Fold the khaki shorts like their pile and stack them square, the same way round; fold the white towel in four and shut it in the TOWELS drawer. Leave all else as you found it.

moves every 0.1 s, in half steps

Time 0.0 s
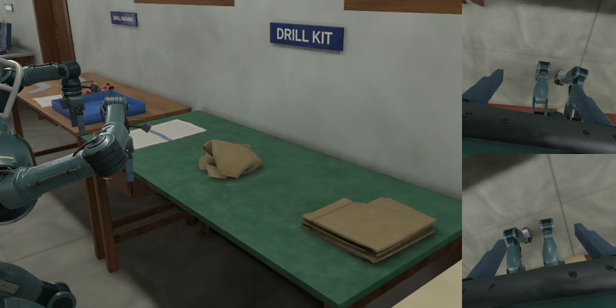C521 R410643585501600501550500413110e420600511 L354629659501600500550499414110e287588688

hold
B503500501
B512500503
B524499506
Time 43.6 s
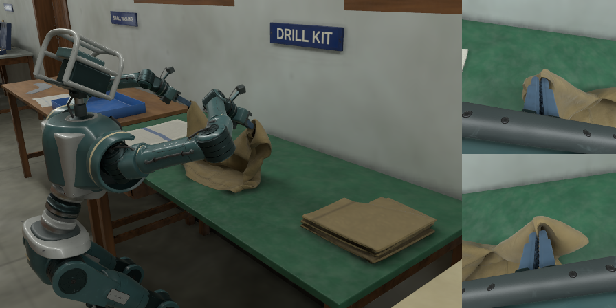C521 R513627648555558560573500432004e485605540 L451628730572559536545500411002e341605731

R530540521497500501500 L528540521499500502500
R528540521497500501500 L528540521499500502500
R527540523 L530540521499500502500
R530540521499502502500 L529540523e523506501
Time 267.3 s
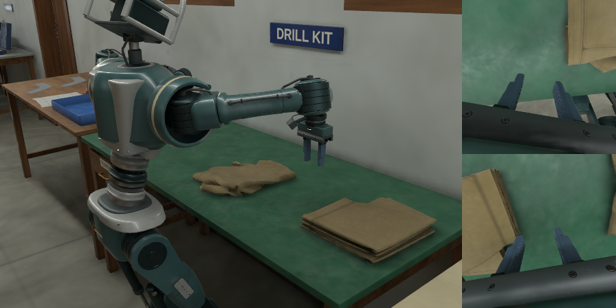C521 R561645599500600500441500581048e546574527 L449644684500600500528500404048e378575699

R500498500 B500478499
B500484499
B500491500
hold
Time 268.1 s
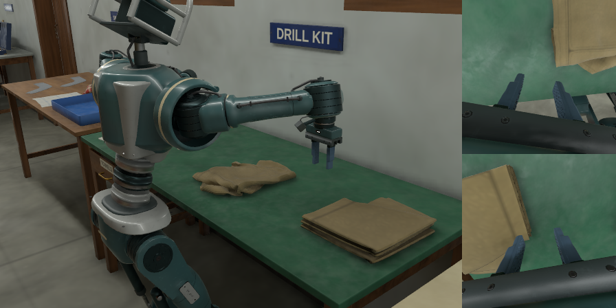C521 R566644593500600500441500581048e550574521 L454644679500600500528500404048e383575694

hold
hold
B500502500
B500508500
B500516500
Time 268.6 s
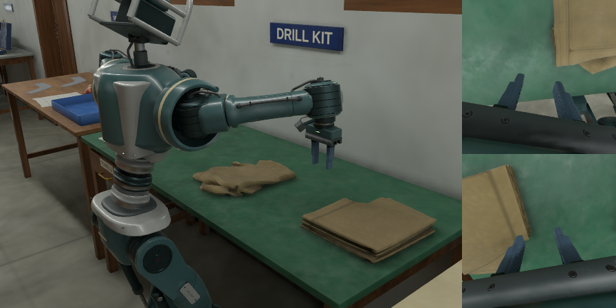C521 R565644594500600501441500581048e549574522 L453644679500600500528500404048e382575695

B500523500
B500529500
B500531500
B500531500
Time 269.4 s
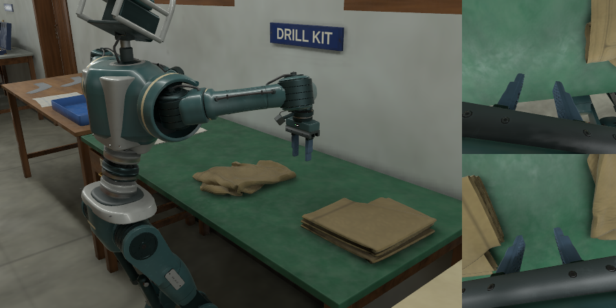C521 R552644612500600500441500581048e536574540 L440644697500600500528500404048e369575713

hold
hold
hold
hold
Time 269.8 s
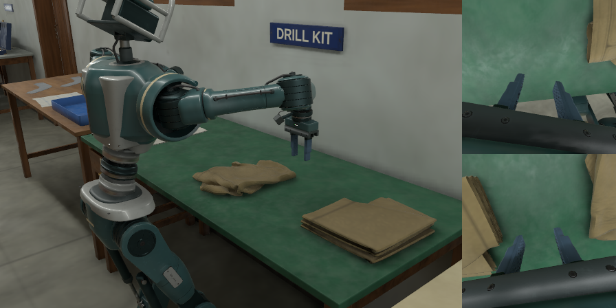C521 R551644613500600500441500581048e536574541 L440644698500600500528500404048e368575713

hold
R489504515 L505504493500498500500
R478510532501500498500 L508510486500496500500
R466514553504498495500 L513516479500494500500
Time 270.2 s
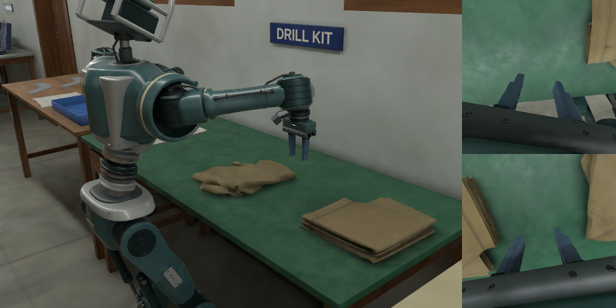C521 R549645616501600501441500581048e536574544 L440645697500600500529500404048e370575714

R457518566504498495503 L518520473500492500503
R452520573504498495500 L520520469500490500500
R452520573506498496500 L521520470500490500500
R452518573506498496500 L519520471500492500500
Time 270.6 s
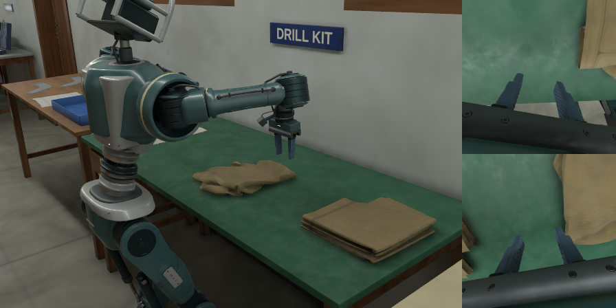C521 R539649631504600504440499580051e536576556 L444650691500600501536501407051e378575716

R452518573504498495500 L519520471498492499500
R452518573504498495500e484504574 L519520471498490499500
R450520572504498495500 L521520470501490498500
R452520571506498496500 L520520469500492500500e547494503
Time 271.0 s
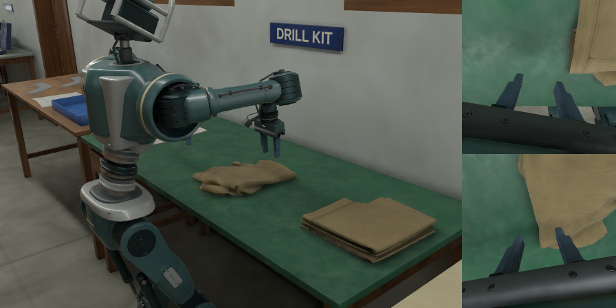C521 R528653647508599507438499579051e532577572 L449654684500600500542500409051e387575717

R452520571506498496500 L520520469500492500500e545496502
R454518572504498495500 L521520472500490500500
R452518571504498495500 L519522471500490500500
R452518573507498494500 L519520471500490500500
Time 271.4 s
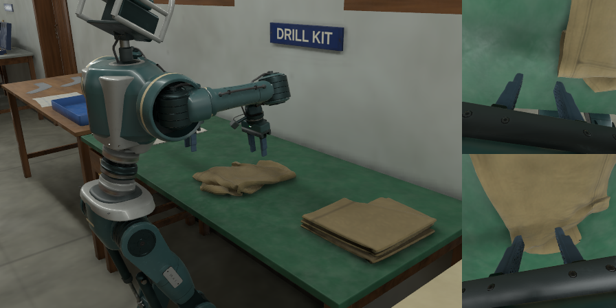C521 R518658663510599510437498578051e526581587 L453658678500600500548500412051e397576717

R452520573507498494500 L520520469498490499500
R452520573504498495500 L521520470499492497500
R452518573504498495500 L519520471501492498500
R452518573506498496500 L519520471500492500500
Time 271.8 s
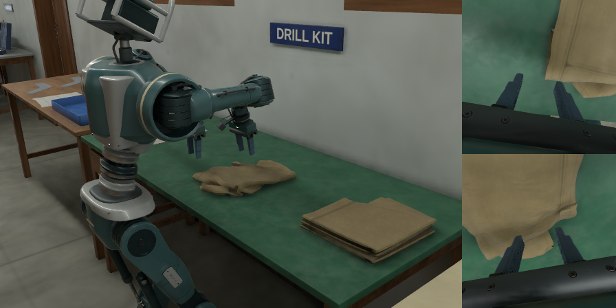C521 R508662677514598513436498577051e515586601 L457662672500600500553500415051e406578716

R453516569506498496500 L519520471500492500500
R460514557504498495500 L516516477500492500500
R472510540 L512510483500494500500
R487504521 L506506492
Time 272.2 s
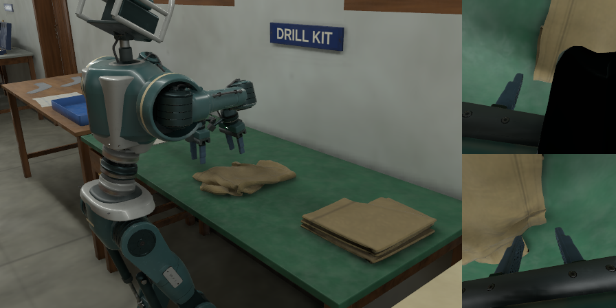C521 R498665691516597517435498576051e502591611 L461666667500600500559500419051e413581714

R498502506503500499500 L502502496
hold
hold
R500510500498500499500 L500510500498500499500e497502503
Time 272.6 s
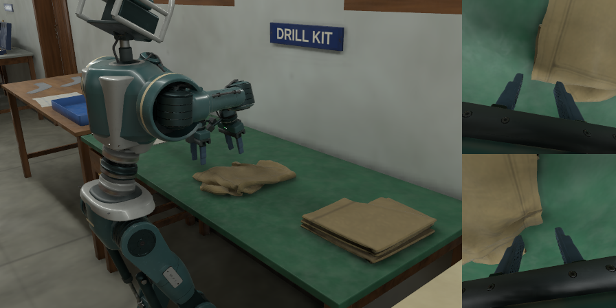C521 R498665692517597518435497576051e502591611 L461667666500600500559500419051e414581714

R500522500 L498522499495500496500e495504502
R503536499496502498500 L496534498493500495500e492516503
R505544498497504497500 L496542498493500495500
R503548499497504497500 L496546498493500495500
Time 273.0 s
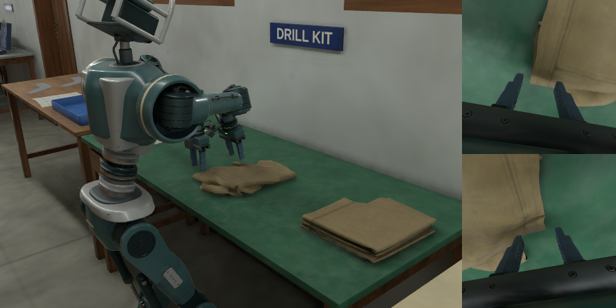C521 R499673692518597515436500577051e499596613 L461674666503600496559495419051e412585714

R503546499497504497500 L495546496492500494500
R501538498 L495538496493500495500
R503526499498502499500 L496526498495500496500
R503514499 L500512500
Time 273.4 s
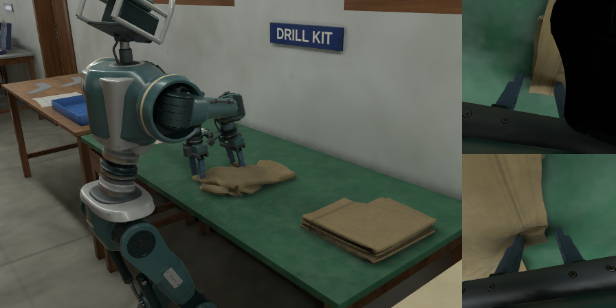C521 R499681692520597513438502579051e494602614 L460682665507599491559489420051e410590715

L500504500
hold
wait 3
R500502500 L500502500
L500504500
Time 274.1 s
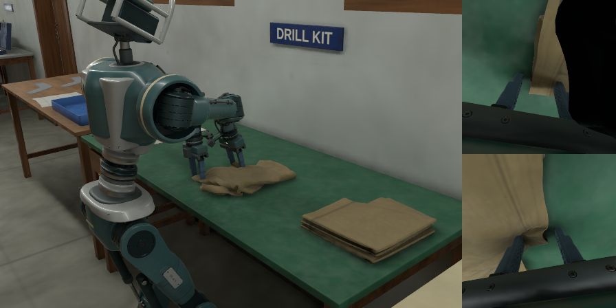C521 R499681691520597513438503579051e494602614 L460682665507599491559489420051e410591715

R500504500 L500504500
R500504500 L500504500
R500504500
R501504503500500500494 L500504500500500500494
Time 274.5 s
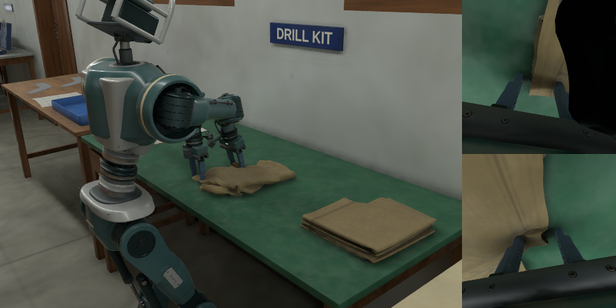C521 R499682691520597513438503579051e493603614 L460683665507599491559489420051e410591715

hold
R500502500
R500502500
R500504500500500500492 L498504499501500503492
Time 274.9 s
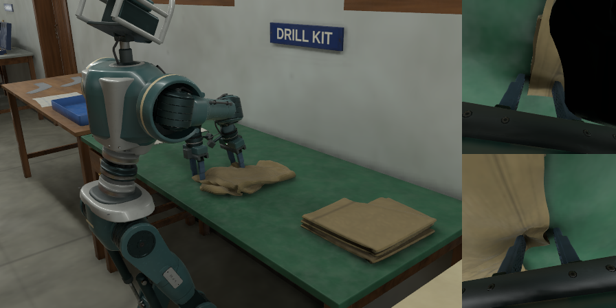C521 R500682692520597513438503579045e493603614 L460683665507599491558488420045e410591715

hold
R499502502500500500493 L499504502500500500490
R499504502 L498504504500500500490
R497504501500500500497
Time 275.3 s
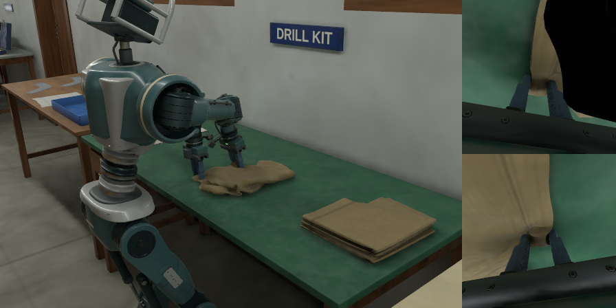C521 R500682692521597512439503579031e492603615 L460683665507599491558488420028e410591715

hold
R499504502500500500493 L499504502501500503493
hold
hold
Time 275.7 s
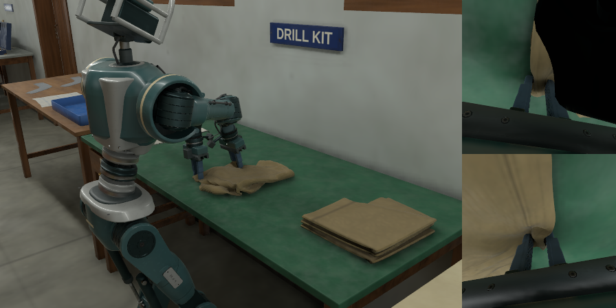C521 R500682692521597512439504579022e492603615 L460683665507599491558489420022e410591715

hold
R498504499501500503491 L499506502500498500490
L499504502500498500490
L497504503
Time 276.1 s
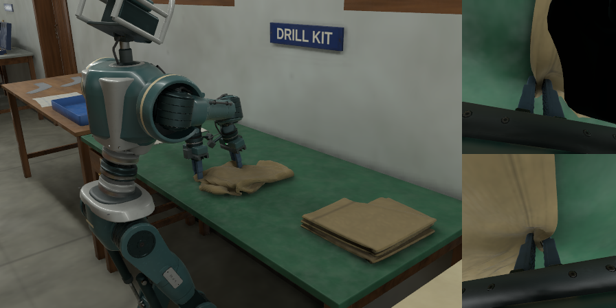C521 R500682691521597513439503579013e493603614 L460683665507599491559488420013e410591715

hold
R499506502500500500495 L497506501501500503495
L499504502
R500504500 L499504502
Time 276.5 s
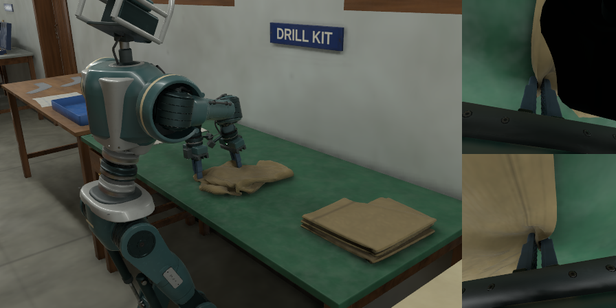C521 R500682692521597513439503579008e492603615 L460683665507599491559489420009e410591715

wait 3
L499504502
R500506500
hold
R500504500
L499504502500500500500
hold
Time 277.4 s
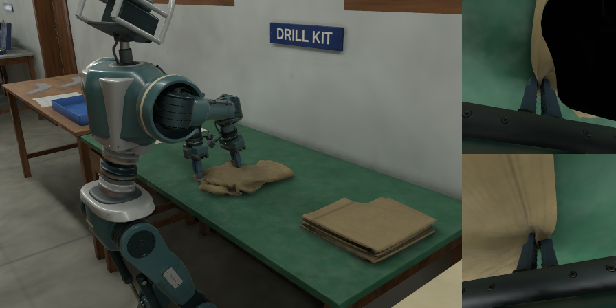C521 R500682692521597513439503579008e492603614 L460682665507599491559489420008e410591715

hold
hold
hold
R500506500
hold
R500504500
hold
hold
hold
hold
R500506500
hold
hold
R500504500
hold
hold
hold
hold
R500506500
hold
R500504500
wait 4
R500506500
hold
R500504500
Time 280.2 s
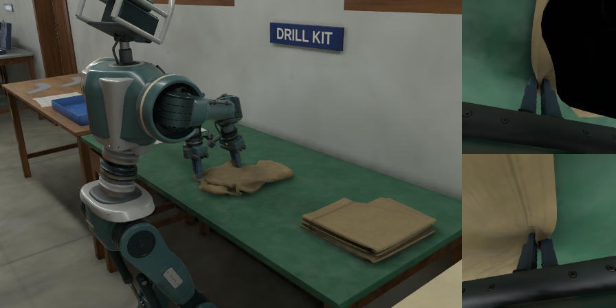C521 R500682692521597513439503579008e492603614 L460682665507599491559489420008e410591715

hold
hold
hold
hold
hold
R500506500
hold
hold
R500504500
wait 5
R500506500
hold
hold
R500504500
hold
hold
hold
hold
R501496498 L500496500504500502500
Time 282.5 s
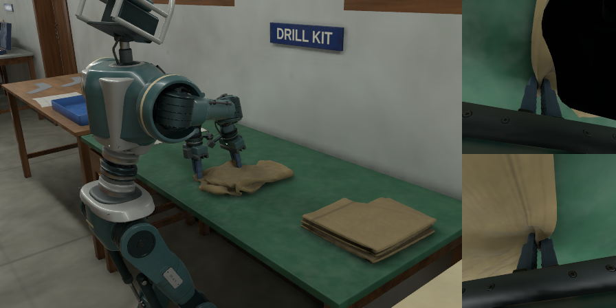C521 R500682692521597513439503579008e492603614 L460682665507599491559489420008e410591715

R502484494502498501500 L502484496505500504500
R506468492504498502495 L505470493507500505500
R507458490503500503500 L507458490508500506500
R505454489503500503500 L507454488510502507495e532468492
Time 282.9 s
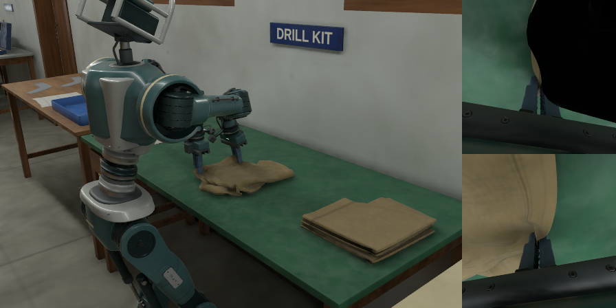C521 R500676690519597515438501578004e499598612 L461676664503600496559495419006e414588714

R505456489e532472481 L509454489508500508500
R512460483501500503500e535476480 L513458484505500504500
R516464478498500504500 L516464478
R519462476 L517464475502500501500
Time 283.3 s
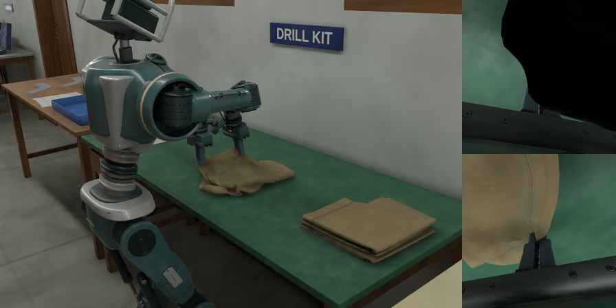C521 R503667686517597515438499578004e507592608 L464667660500600500559500419004e420582712

R517466475498502504500 L518464473
R519466476 L518464473
R520466474497502503500 L520464474
R520466474 L521466472
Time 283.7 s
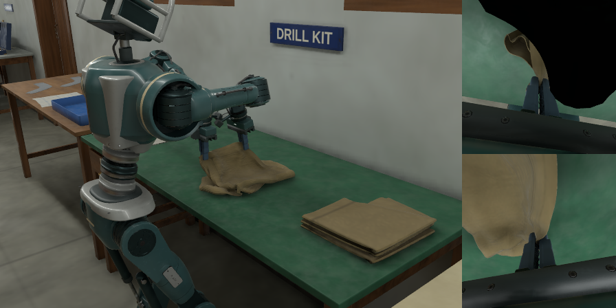C521 R507658680516598514439499579004e514586602 L468658654500600501559501419004e426579709

R520466474497502503500 L519466471
R520466474 L519466471e527476483
R519464476499502502500 L520466474
R518464473498502504500 L520464474
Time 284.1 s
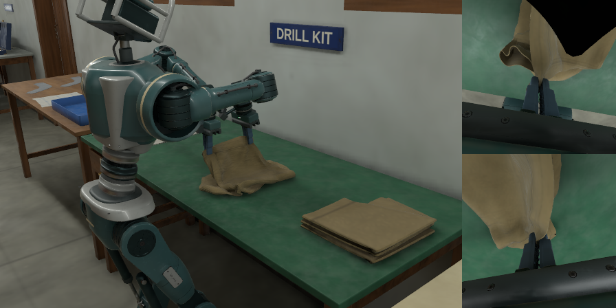C521 R511652675514598513440498580004e519581597 L472652648500600501559501419004e431574706

R520466474 L519466471
R524476469497500503500 L523476466498500499500
R526484463497500503500 L526484463497500497500
R527488462497500503500 L527488462
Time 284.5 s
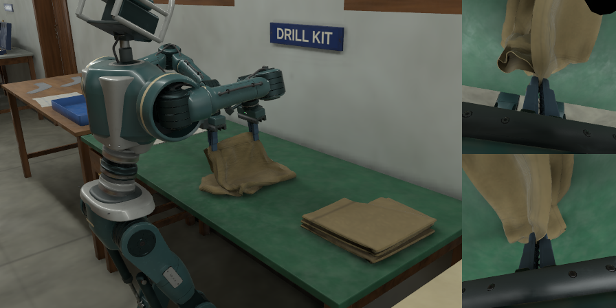C521 R517646667512599511440498580004e524578590 L478646641501600500559499419004e437572701

R526488463497500503500 L527488462498500495500
R526488463497500503500 L527488462498500495500
R529488462497500503500 L528488460497502497500
R529488462495500502500 L528488460497500497500e530494469
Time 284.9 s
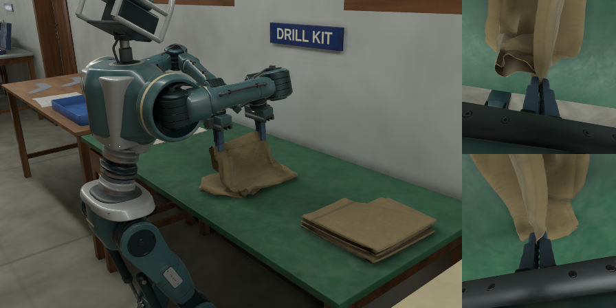C521 R523643659510599508440499580004e528576582 L484643632504600498559496419004e444572696

R529488462495500502500 L527488462498500495500e529492469
R526488463497500503500 L525488461498500495500e526492470
R526488463497502503500 L525488461498500495500
R521490470497500503500 L522490468
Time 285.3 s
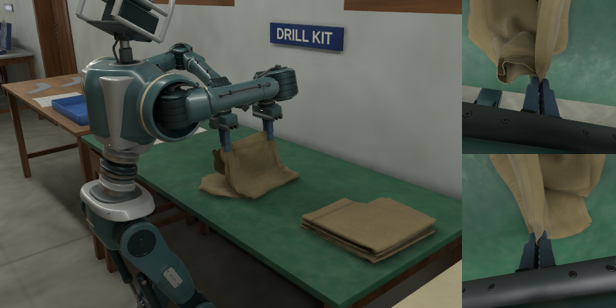C521 R528641652508600506441500580004e531575575 L489641625507600497559494419004e450570689

R515494480 L516492478499500497500
R507498490 L508496491
R502498496
hold
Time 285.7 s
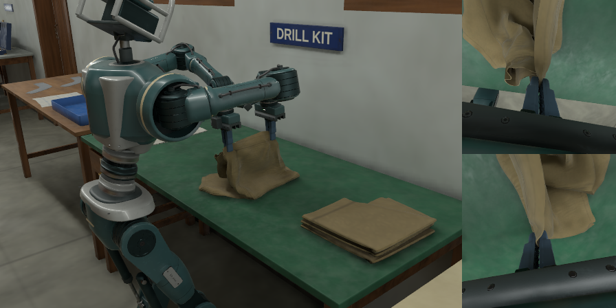C521 R530640649507600505440500580004e532574572 L492640622508600497559493419004e452570687

hold
hold
hold
B500499500
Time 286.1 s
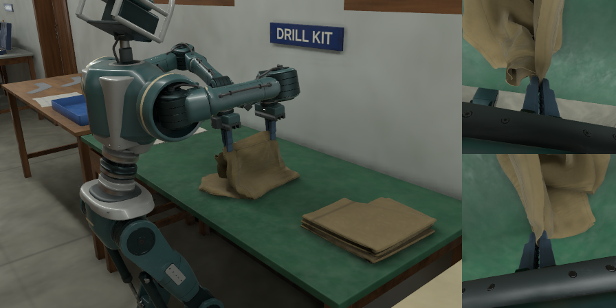C521 R530640649507600505440500580004e532574572 L492640622508600497559493419004e452570687

B500494500
B500488500
B500481500
B500475500
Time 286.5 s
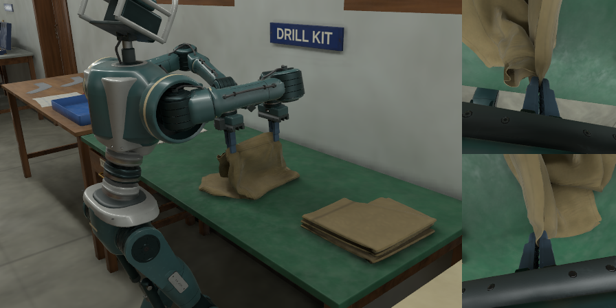C521 R534640644507600505440500580004e535574568 L495640617508600497559493419004e455570683

B500470500
B500468500
B500467500
B500467500
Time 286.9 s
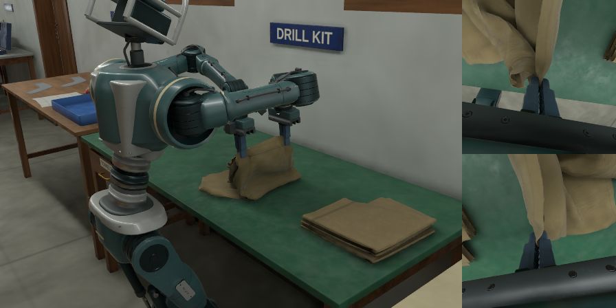C521 R542640633507600505440500580004e543574557 L503640606508600497559493419004e463570672

B500470500
B500474500
B500479500
B500485500
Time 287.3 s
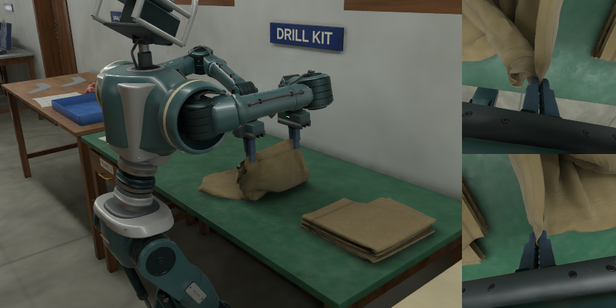C521 R549640624507600505440500580004e550574548 L510640597508600497559493419004e470570662

B500492500
hold
hold
hold
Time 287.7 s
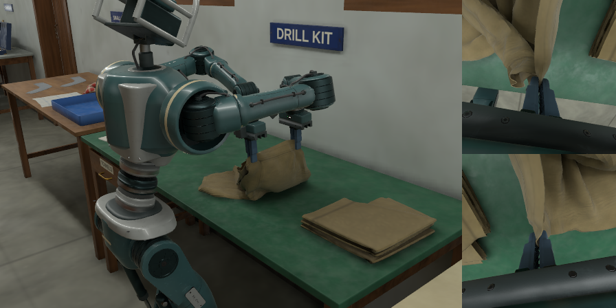C521 R549640623507600505440500580004e551574546 L510640596508600497559493419004e471570661

hold
hold
hold
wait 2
R505506493 L505506493
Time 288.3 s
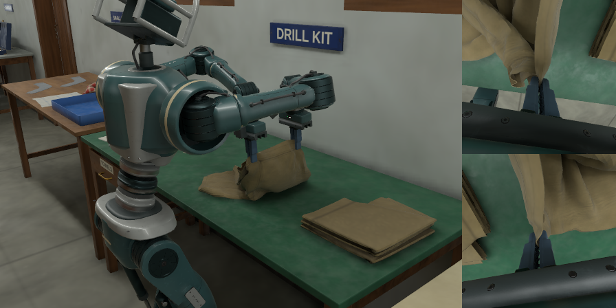C521 R549640623507600505440500580004e551574546 L511640596508600497559493419004e471570661

R507512488 L510512487499500497500
R513522479499500502500 L513520479498500495500
R517526475 L517524475496500494500
R520528474499500502500 L518526473496500494500
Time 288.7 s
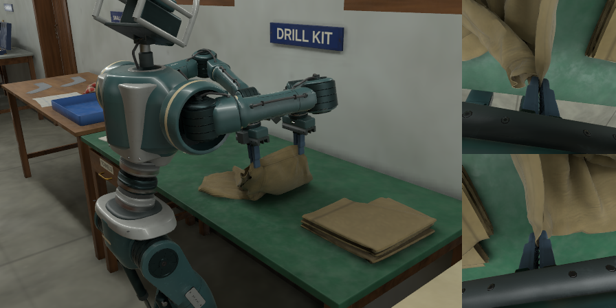C521 R552644619506600505440500580004e552577543 L513644592510599496559490420004e474573658

R518528473 L521528472496500494500
R518528473499502502500 L521528472496500494500
R518526473 L520526474498500495500
R521528472 L518526473499500493500
